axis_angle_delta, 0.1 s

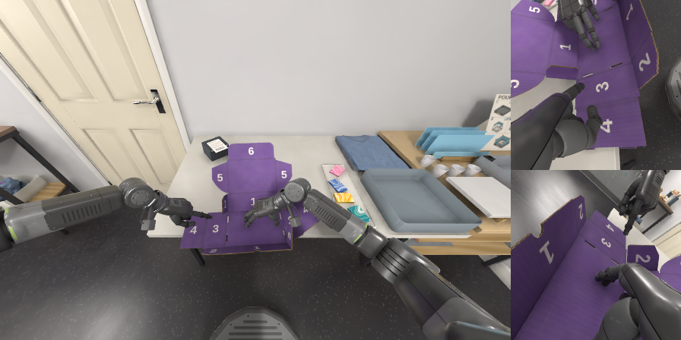R 436 -26 795, 1 2 -100, 2 100 2, 96, tips 15 -10 123, 24 106 124, 6 106 125, -10 40 66, -21 39 59. L 405 266 831, -10 17 -98, -46 86 20, 0, tips 33 -79 95, 28 -144 97, 6 -40 64, -10 -38 58, -22 -38 55. Base. Head 0 41. Camera 88 1 1408, 73 0 -68, 0 -100 0

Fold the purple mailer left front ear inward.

right position: -0.1 -0.1 -0.7; rotation: -0.93 0.32 -0.20 1.5; gripper: 9.6; thumb: 0.0 0.3 0.1; index: 0.0 0.0 0.1; middle: -0.3 -0.1 0.1; ring: 0.0 0.0 0.0; little: 0.0 0.0 0.0
left position: -5.1 2.6 -1.8; rotation: -0.86 -0.46 -0.23 8.8; gripper: 0.0; thumb: 0.0 0.0 0.0; index: -0.1 0.0 0.0; middle: 0.0 0.0 0.0; ring: 0.0 0.1 0.0; little: 0.0 0.1 0.0
base: 0.0 0.0 0.0
